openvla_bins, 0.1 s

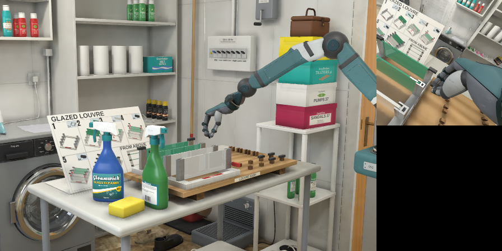R 85 32 1878, -25 97 -3, -72 -17 67, 8, tips 16 36 124, 20 60 124, 5 58 125. Base. Camera 520, 1 -99 -17

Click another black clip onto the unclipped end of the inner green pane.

128 128 128 128 128 128 0 127 127 129 128 128 128 128 128 128 131 128 128
